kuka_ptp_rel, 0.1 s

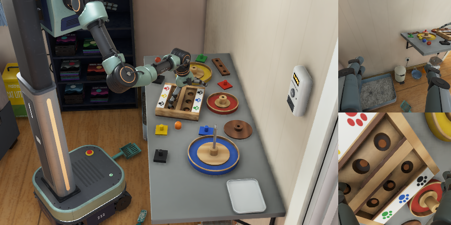R joints -11 45 101 41 -75 13, 420 -447 37, 22 -2 -98, 97 -7 22, 126, tips 0 -102 125, 12 99 131, -12 100 130. L joints -8 44 85 119 -52 -4, 516 335 138, 61 -72 -34, -78 -62 -8, 126, tips 0 75 145, 12 -74 147, -12 -74 147. Torso joints 824. Base. Camera -654 -1602 1213, 50 60 -63, 77 -64 0

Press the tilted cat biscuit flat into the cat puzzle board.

R: PTP_REL {A1 -0.21, A2 1.01, A3 0.82, A4 0.75, A5 -0.24, A6 0.76}
